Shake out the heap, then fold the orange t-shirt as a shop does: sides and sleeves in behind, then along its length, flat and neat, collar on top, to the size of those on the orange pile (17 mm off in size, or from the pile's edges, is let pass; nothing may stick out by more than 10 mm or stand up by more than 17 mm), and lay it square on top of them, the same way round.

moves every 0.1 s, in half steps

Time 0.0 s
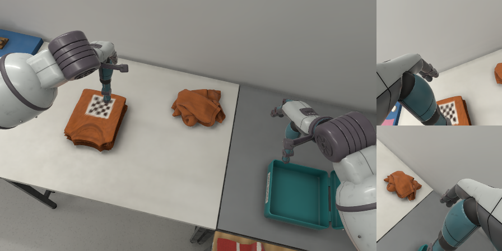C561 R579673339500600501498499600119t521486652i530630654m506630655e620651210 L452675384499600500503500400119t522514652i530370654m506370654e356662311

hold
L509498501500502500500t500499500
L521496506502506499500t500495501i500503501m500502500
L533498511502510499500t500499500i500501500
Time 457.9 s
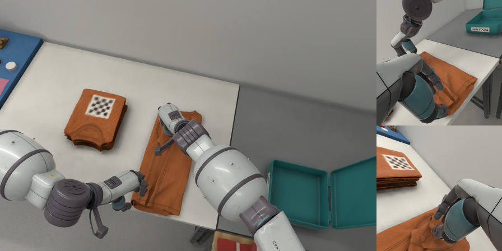C561 R497725371494598518467481592014t521541653i530574655m506576655e566650241 L473721305516598493439505421034t521469653i530415654m506415654e344669340

R500528500t500502500i500499500m500498500
R502530499t500503499i500498499m500499499
R502534499t500505499i500497500m500499500
R500534500t500499500i500501500
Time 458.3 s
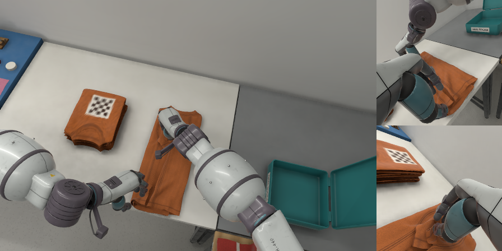C561 R497733371493598518467481592006t522546652i530570654m506574654e565652242 L473721305516598493439505421034t521469653i530415654m506415654e344669340

R500532500
R500526500
R500520500t500496501i500504501m500502501
R499510503497500499500m500503500
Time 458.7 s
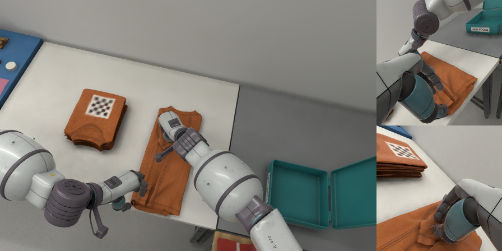C561 R497738371493598518467481592012t522542653i530574655m506574655e565653244 L473721305516598493439505421034t521469653i530415654m506415654e344669340

R498502507493500498500
R496500508492500496500t500496500i500503500m500504500
R496500508492500496500t500499500i500501500m500501501
R498500507495500497500t500496500i500504500m500503501
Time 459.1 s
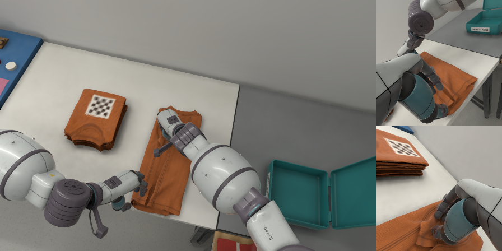C561 R496738373496599513466486593018t521539653i530577655m506577655e563651247 L473721305516598493439505421034t521469653i530415654m506415654e344669340

R498500507496500499500t500499500i500501500m500501500
R498500507496500499500t500496500i500504500m500504500
R498500507496500499500t500499500i500500499m500500499
R498500507497500499500t500496500i500503500m500503500
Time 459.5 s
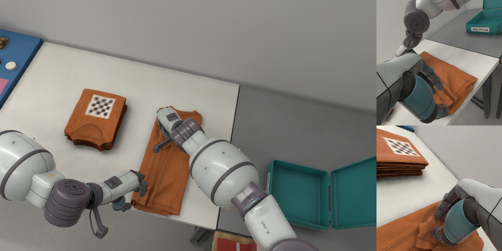C561 R496738374496599510466489594023t521536653i530580655m506580655e562649250 L473721305516598493439505421034t521469653i530415654m506415654e344669340

R498500507497500499500t500499500i500501500m500501500
R498500507497500499500t500496500i500504500m500504500e497504509
R497500505497500499500t500499500i500501500m500501500
R499502504497500499500t500496500i500504500m500504500
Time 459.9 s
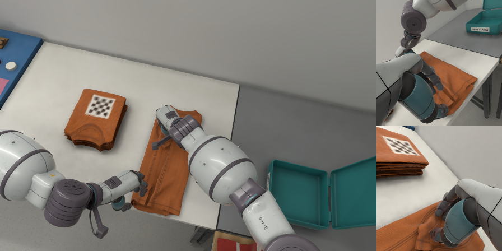C561 R496738375497600508466492594028t521534653i530582654m506582654e561649252 L473721305516598493439505421034t521469653i530415654m506415654e344669340

R498500507497500499500t500499500i500501500m500501500
R498500507497500499500t500496500i500505500m500505500
R498500507t500499500i500501500m500501500
R498500507t500496500i500504500m500504500
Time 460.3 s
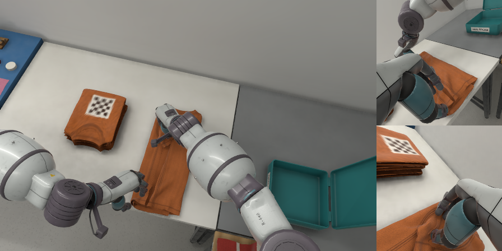C561 R495738376498600506466493594034t521531653i530585654m506585654e560648254 L473721305516598493439505421034t521469653i530415654m506415654e344669340

R497500505497500499500t500499500i500501500m500501500
R497500505t500496500i500504500m500505500
R498500507t501499500i500501500m500502500
R498500507t501495500i500504500m500506500
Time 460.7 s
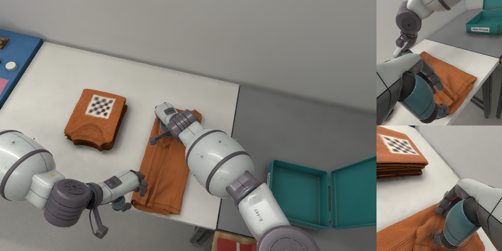C561 R495738377498600505466494594040t521528653i530588654m506588654e559648256 L473721305517598493439505421034t521469653i530415654m506415654e344669340

R498500507498500501500t500498500i500501500m500503501
R497500505t500495500i500504500m500506501
R497500505t500493500i500506500m500509500
Rt500490500i500510500m500513500
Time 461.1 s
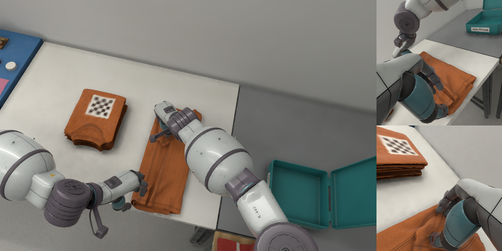C561 R494738379498600504466495594053t521522653i530594655m506596654e558648257 L473721305516598493439505421034t521469653i530415654m506415654e344669340

R501500502t500489500i500511500m500516499
R501492502t500491500i500509500m500514499
R501482502t500495500
R501472502m500501500
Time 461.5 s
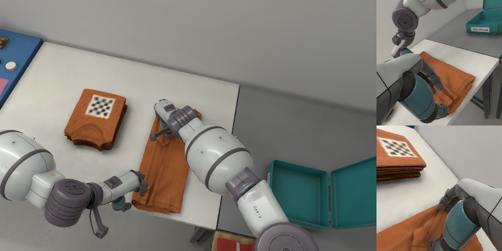C561 R494736379498600504466495594075t521512653i530604655m506611654e558647257 L473721305516598493439505421034t521469653i530415654m506415654e344669340

R501468502m500494501
R501466502m500493501
R501468502
R501470502
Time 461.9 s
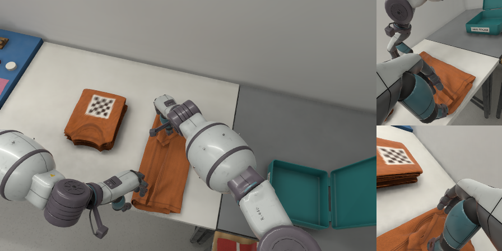C561 R495728379498600505466495594073t521512653i530604655m506605654e558645256 L473721305517598493439505421034t521469653i530415654m506415654e344669340

R500474500i500499500m500499500
R502480493m500499500
R505482484498504501500t500501500i500498500m500498500
R510484472499506503500t500502500m500499500
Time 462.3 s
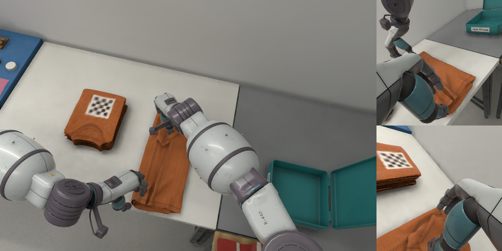C561 R495723377498600504468496595071t521512653i530603655m506604654e558643254 L473721305517598493439505421034t521469653i530415654m506415654e344669340

R515484460499508504500t501507500i500496500m500498500
R519486448498510507500t500502500i500498500m500497500
R523486440499512509500t500503500i500497500m500498500
R525488432499514509500t500510499i500493499m500495499e534530422
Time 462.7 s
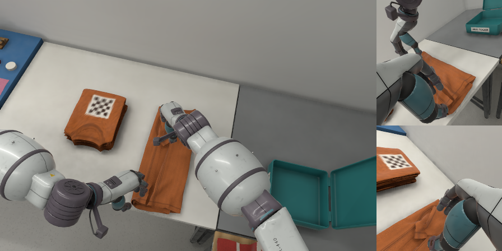C561 R500720365493600504476494597064t522516653i530600655m506601655e564644241 L473721305517598493439505421034t521469653i530415654m506415654e344669340

R526488427499514509500t500502500i500497500m500497500
R527488425497514509500t500499500m500499500
R526490423497514509500t500503500i500497500m500498500
R527490425497514509500t500501500i500499500m500499500
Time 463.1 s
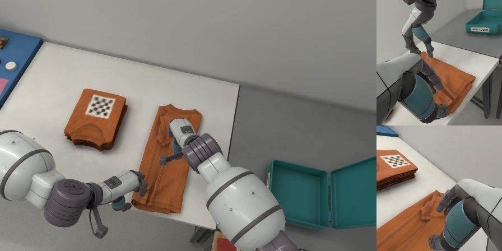C561 R504718351487599504486494599058t522519653i530596654m506599654e571653222 L473721305517598493439505421034t521469653i530415654m506415654e344669340

R526490427497514509500t500504500i500496500m500495500
R523492434499512509500t500502500i500497500
R521494441498512507500t500504500i500496500m500495500
R516494451495510506500t500501500i500499500m500500501
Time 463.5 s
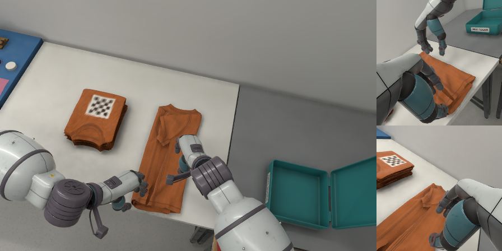C561 R510716335481598506498494600048t522524653i530592654m506593654e574666204 L473721305517598493439505421034t521469653i530415654m506415654e344669340

R512494463497506505500t500508499i500495500m500498500
R507498481t500501500i500499500m500498500
Rt500504500i500497500
Rt500497500i500502500
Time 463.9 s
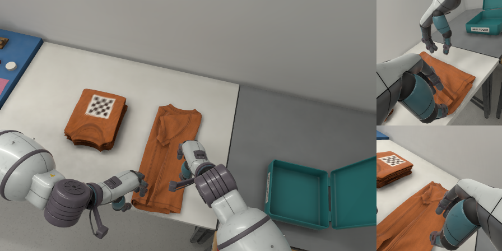C561 R511716331479598505499494600042t522528653i530589654m506591654e574671198 L473721305517598493439505421034t521469653i530415654m506415654e344669340

Rt500498500
R499500498 Lt500501500i500499500m500499500
R498504486500502500500 L500502500501496497500
R494508475503502501500 L498506501501494497500t500502500i500499500m500499500
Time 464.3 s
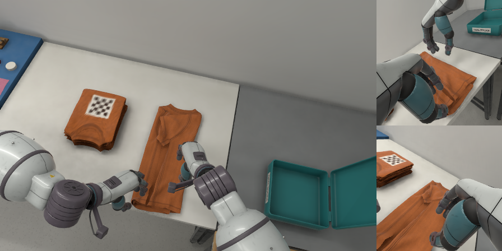C561 R511716329479598506500494600045t522526653i530591654m506591654e574672198 L473721305518598494440506420035t521469653i530414654m506414654e344669340

R491512465503500503500 L496508499501492497500m500499500
R489514459504500505500 L496508501503490497500i500499500m500499500
R488516454504502505500 L498510501505488496500
R487516452506502505500 L498510501505488496500t501501500i500498500m500499500
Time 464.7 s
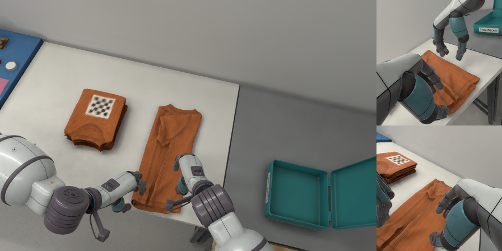C561 R508719320476597509501491600045t522525653i530591654m506591654e573682188 L472723306521598498447509416037t521471653i530413655m506413654e345671341

R486516450506500505500 L497512503503488497500
R486518450504500505500e483556445 L497512503503488495500t500501500m500499500e510504499
R487518452504502505500e480552443 L496514501503488497500t500501500m500499500
R488520454503502503500 L496514501503488497500t500501500m500499500
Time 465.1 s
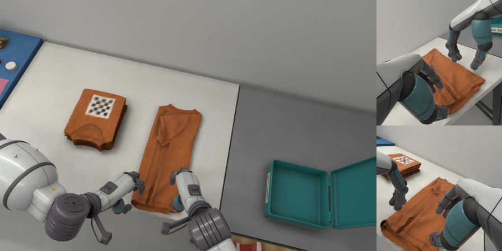C561 R505723309473595513503487599045t522525653i530591654m506591654e569696175 L471726307524597502455513411039t521472653i530412655m506412655e347673341

R489520457503500503500 L496516501503490497500
R489520464503500503500 L498516501503492497500
R492522473 L498516501502494499500
R495522483501500502500 L500516500502496499500
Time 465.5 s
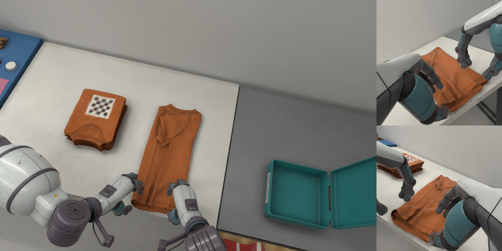C561 R503728302472595515503485599045t522525653i530591654m506591654e564705166 L471729307525597505460515409040t521472653i530412655m506412655e349676341

R497524490 L501520502
R498526494 L501524502
R499530496 L498528501e498510501
R499530496 L498532501
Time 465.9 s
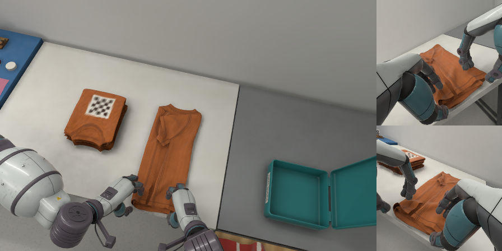C561 R503734301471594515503485599045t522525653i530591654m506591654e563708163 L471735307525597506461515409040t521472653i530412655m506412655e349679341

R501530496 L500530500
R501528497 L500530500
R499524498 L500524500
R499516498t500501500i500499500m500498500 L500518500t500499500i500501500m500502500
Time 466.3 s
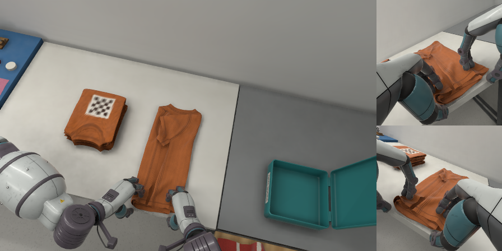C561 R503739301471595515503485599045t522525653i530591654m506591654e561709161 L471740307525597506461515409040t521472653i530412655m506412655e349683341

R500508500t500500501i500501500m500499500 L501510502t500497500m500501500
R499502504t500505500i500497500m500498500 L503504503502500499500t500493499i499504499m500502499
R500500506502500499500t500501500i500499500 L504500505504498499500t500498500i500502500m500503500
R500500506t500503500i500496500m500495500 L501500504503498497500t500499500i500501500m500501500
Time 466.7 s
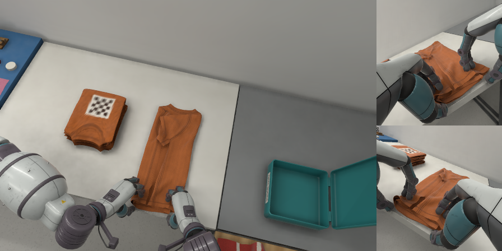C561 R503740301471594516503484599041t522528653i530589654m506589654e562709161 L471741308526596507461517409033t521468653i530415654m506414654e350684341

R500500506503502501500t500504500i500496500m500495500 L501500504503500497500t501492498i500505499m500503499e500494500
R500498506i500494500m500495500 L501500504506500498500t502481495i499512497m500506498
R502498506502500499500t499500500m500495500 L504500505506498498500t502475493i499515496m500508498
R502500508502500499500i500496500m500495500 L505500509505498496500t502475493i500511497
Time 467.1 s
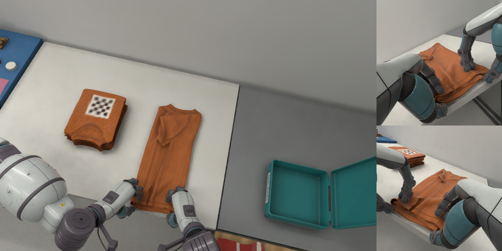C561 R503739302471594517504483598036t522527654i530583654m506582654e562709162 L472741307527596510462520410022t521467653i529428651m506421652e351684341

R501500510t500500499i500496500m500495500 L504500513507498496500t503474493i500506499m500505499
R501502510502500499500i500496500m500495500 L505500515509496495500t503473493i500504500m500504500
R501502510i500496500m500495500 L507502515510498497500t503472492i500503500m500503500
R503502510503500501500i500496500m500495500 Lt503470491i500504499m500504499
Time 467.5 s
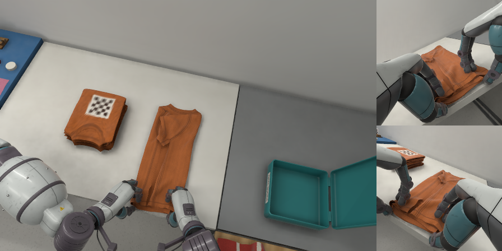C561 R503739304471594518504482598035t521522653i530578654m506576655e562709163 L472741307529595514463525410018t521468653i529433650m506426652e351684341

Rt500504500i500496500m500495500 Lt503469491i500504499m500504499
R502502508502502499500i500496500m500495500 L505504517503498497500
R502502506502502499500i500496500m500495500 Lt503469491i500502500
R502504506i500495500m500495500 Lt503468490i500502499m500502500
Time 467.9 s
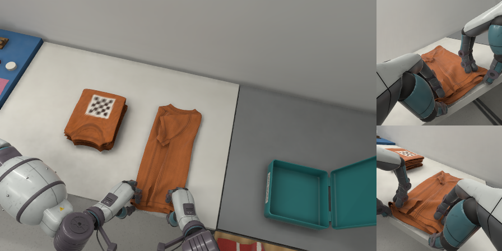C561 R503739304471594520505481598031t522520654i530573655m506570655e562709163 L471741307529595514463524410014t521467654i529437650m506429651e351685341

R502504506503500501500i500495500m500495500 Lt503467490
Ri500495500m500495500 Li500502500m500502500
Rt500506499i500495500m500495500
Ri500495500m500494500 Lt503467490i500502500m500502500
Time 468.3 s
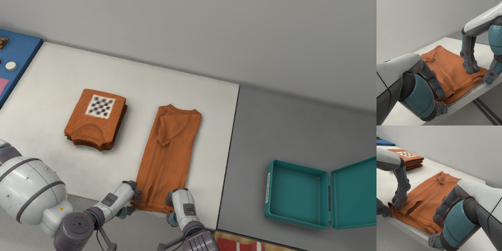C561 R503739304471594520505480598026t522520654i530568655m506565655e562710162 L471741307529595514463524410011t521466654i529438650m506431651e351685341

Ri500495500 Lt503466490m500502500
Ri500494500 Li500502500m500502500
Rt500513499i500497499m500498499 Lt503465489i500502500m500502500
Rt501523497i499491496m500495497 Li500503500m500502500
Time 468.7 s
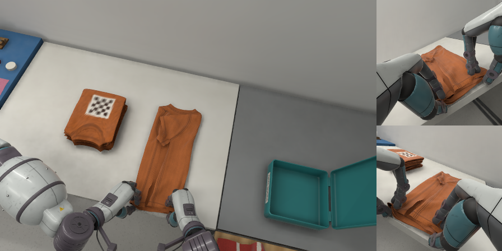C561 R503739304471593520505480598021t522520654i530562655m506560655e562710162 L471741307529595514463524410008t521466654i529440650m506434651e351685341

Rt502533494i499486494m501493496 Lt504464489i500503499m500502500
Rt502537491i499488494m501493496
Rt502537491 Lt504464488i500502499m500502499
Lt504464488m501503500
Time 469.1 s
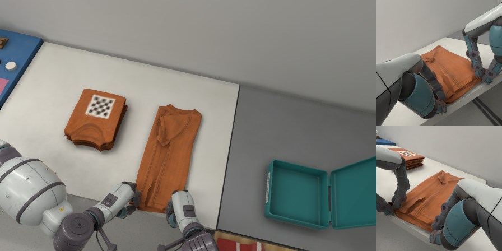C561 R502739303471594520505481598002t521526654i528543647m507552650e562710162 L471741307529595514463524410004t520464655i529444649m506436651e351685340

R503494516502500499500t503535491i501503502e507486508 L508496525
R505480522500498500500t503535491 L509482529502500499500t504464488i500501500
R506464525499498498500t503536490 L510464532500500500500t504462487i500502500e492470500
R504458520496498499500t502522493m500501500 L507454529498500501500t503470489m500501499e488460502
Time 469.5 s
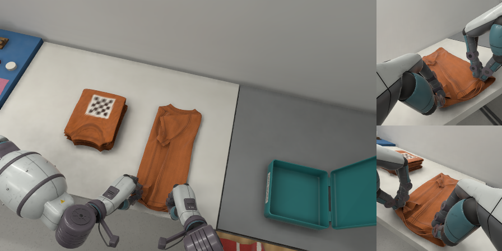C561 R503735306471594519504482598000t521540652i530551651m507552650e564706166 L473737311528595513464524410000t522449652i530439651m507435653e350681341

R502452514496498499500t503521493i499493497 L503448516498502501500t502484494i500503499m500502499e489464499
R502450512496498499500t503522493i499492496m500499500 L502446512497502503500t501492497i500500501m499500500e489466499
R502466508m500499500 L502464508t501492498e494478500
R501490504 Le498492501
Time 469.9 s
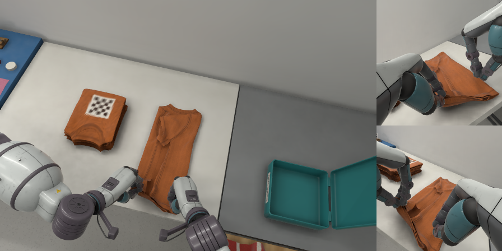C561 R504726309471595515503485599000t519540652i528552651m507553650e568700172 L473727314527596511462521410000t521449652i530436653m506434653e348675341

R501502502i501496497m500503500 L501500502m500501500
Rt504521493i502497497m500504500 L500500500m501502500
Rt503513495i502501498m499505501 Lt502491497
Rt502503498i502504500m499505502 Li499503498
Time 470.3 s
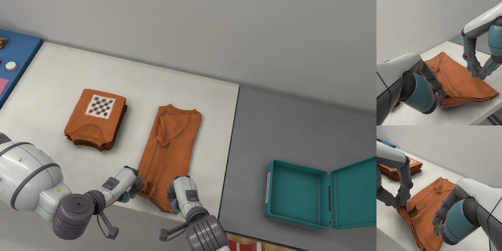C561 R504726309471595515503485599000t520544651i530557651m506557651e568700172 L473727314527596511462521410000t521449652i530436653m506434654e348675341

Rt501494501i501507503m499506504
Ri501506503m500505503 Li500503499
Rt500494502i500508503m500504502
Rt500502501i500511501m500510500
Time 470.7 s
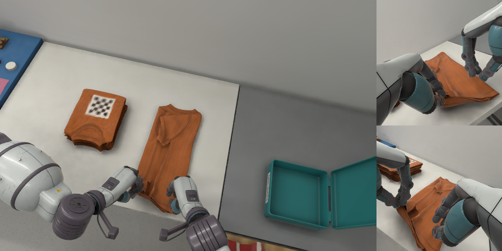C561 R504726309471595515503485599006t521538653i530566655m506564654e568700172 L473727314527596511462521410000t521449652i530436653m506434654e348675341

R499502496t500504501m500509500
R498502494t500504500m500508500
R498502492498500501500t500499500i500505500m500506500
R497504490t500499500i500502500m500503500
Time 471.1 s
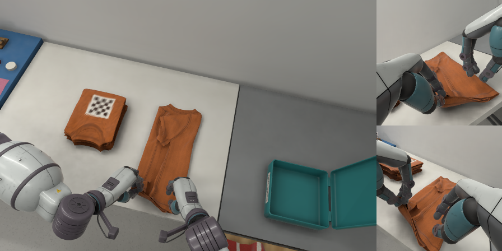C561 R503727307471595515503486599013t521541653i530575655m506574654e567701171 L473727314527596511462521410000t521449652i530436653m506434654e348675341

R497504490498498501500t500495500i500505500m500505500
R496504489497498499500t501498500i499502500m500502500
R496504489497500499500t501496500i499505500m500505500
R496506489498500501500t500499500i500501500m500502500
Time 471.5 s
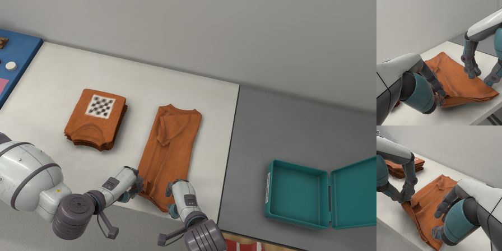C561 R503727305471595513502487599019t521538653i530578655m506577654e566702169 L473727314527596511462521410000t521449652i530436653m506434654e348675341

R497506490t500495500i500504500m500505500
R497506490498498501500t500498500i500501500m500502500
R497506490t500495500i500505500m500505500
R496508493497500499500t500493500i500507500m500507500
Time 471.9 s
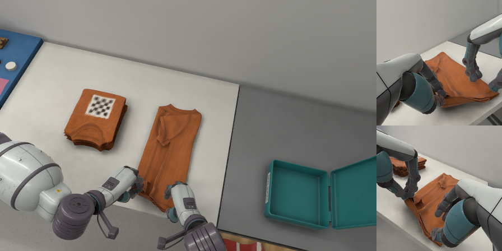C561 R502729303471595512502488599029t521534653i530582655m506583654e565704168 L473727314527596511462521410000t521449652i530436653m506434654e348675341

R498508494t500491500i500509500m500509500
R499508496498500501500t500493500i500507500
R499512496
R499516498
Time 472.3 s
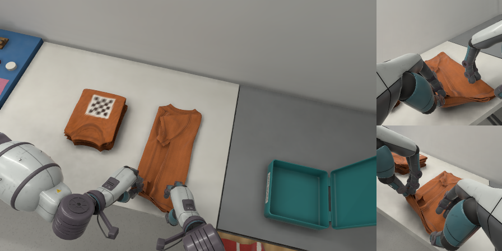C561 R501731302471595511502489599045t521526653i530591655m506591654e565704167 L473727314527596511462521410000t521449652i530436653m506434654e348675341

R499522498
R499524498
R499526498
R500524500
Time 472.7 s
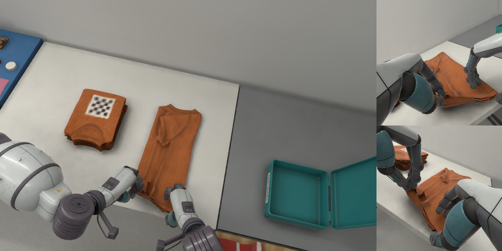C561 R501737301471595511502489599045t521525653i530591655m506591654e564705166 L473727314527596511462521410000t521449652i530436653m506434654e348675341

R500520500
R500514500t500502500i500498500m500498500
R501508502t501503500m500499500
R501502504502500499500t501508499i500495499m500498500
